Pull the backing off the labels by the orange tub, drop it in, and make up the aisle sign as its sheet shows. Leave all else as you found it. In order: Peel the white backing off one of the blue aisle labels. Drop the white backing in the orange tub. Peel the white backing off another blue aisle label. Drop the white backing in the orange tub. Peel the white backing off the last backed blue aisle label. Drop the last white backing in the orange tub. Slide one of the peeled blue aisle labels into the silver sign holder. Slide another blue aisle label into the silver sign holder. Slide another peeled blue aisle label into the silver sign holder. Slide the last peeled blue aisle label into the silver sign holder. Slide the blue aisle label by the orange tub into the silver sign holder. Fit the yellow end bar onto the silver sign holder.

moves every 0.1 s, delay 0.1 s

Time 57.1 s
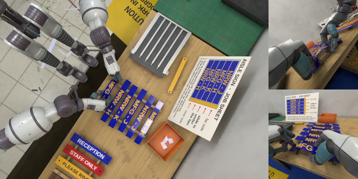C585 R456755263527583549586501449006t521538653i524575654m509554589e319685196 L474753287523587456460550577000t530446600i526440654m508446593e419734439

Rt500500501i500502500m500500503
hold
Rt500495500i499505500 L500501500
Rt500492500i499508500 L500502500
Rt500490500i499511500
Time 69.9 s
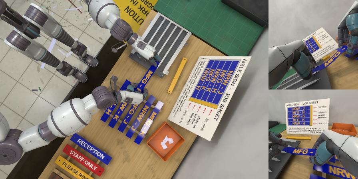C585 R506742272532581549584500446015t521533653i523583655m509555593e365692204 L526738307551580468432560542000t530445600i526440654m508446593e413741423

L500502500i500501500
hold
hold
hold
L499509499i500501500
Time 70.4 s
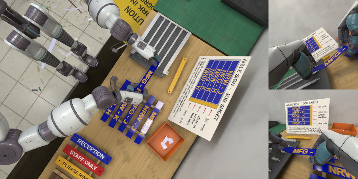C585 R506743272532581549584500446015t521533653i523583655m509555593e365692204 L526738307551580468432560542000t530445600i526440654m508446593e413741423

L499518498501501500500
L500528500i500501500
R501500501 L503529504
R502500503 L505523509
R504502506 L510523515
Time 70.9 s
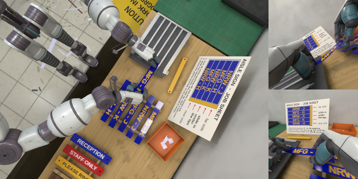C585 R505742272532581549584499446015t521533653i523583655m509555593e365692204 L525745307552579466434562543000t530445600i525436655m508446593e410741424

R507503507 L517522519i500503499
R509501506 L520520520i501505499
R507500503 L519519519i501508498
Re503496498 L518517518i501510497
L516508514i501512497
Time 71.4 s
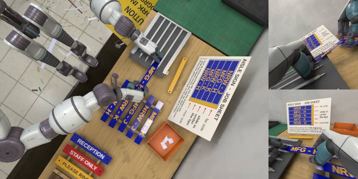C585 R506743275532581549584500446015t521533653i523583655m509555593e367693206 L531746317552578466434562543000t530445599i524429657m508446593e413738432

L510496505i502514496
L501485493i502514496
L491478482i502515495
L485480477i501508497e502506482
L485489480i500501500e499505484
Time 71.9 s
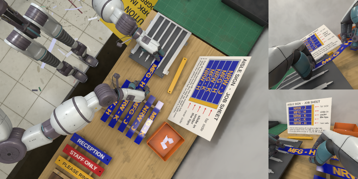C585 R508742275532581549584500446015t521533653i523583655m509555593e368692205 L530739312551580467433560543000t529446600i526443653m508446593e416739429

L491498488i500498501
hold
hold
hold
hold
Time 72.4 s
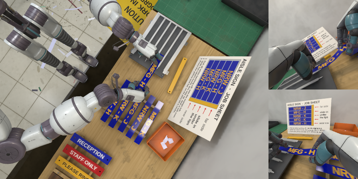C585 R508743274532581549584500446015t521533653i523583655m509555593e367692205 L528738309551580468433560543000t530446600i526440654m508446593e415740426

hold
L497507495
L494515491
L496525494
R500501501t500501499 L501530501499499500500
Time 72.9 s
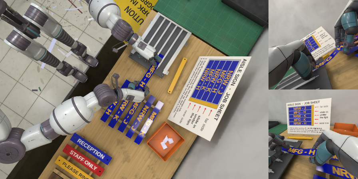C585 R507743274532581549584500446015t521533653i523583655m509555593e367692205 L526743307551580468433560543000t530446600i526440654m508446593e412741424

R502501503 L508525511
R504502507t500501500 L513524520
R508503509501500501500 L521523526i500503499
R511502511t500500501 L524522529
R511501510 L525521530i500507498
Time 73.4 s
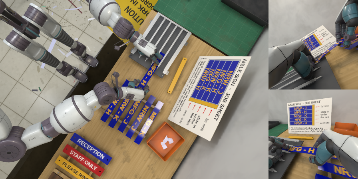C585 R508743278531581550584500446014t521534653i523583655m509555593e370694207 L530746315552578465434563541000t530445600i525432656m508446593e412739430

R508501507 L525521530i500508498
R506500503 L525520529i500510497
L527520530i501511497
L526520530503499503500i502513496e516485523
L525519530i502514496e516484523
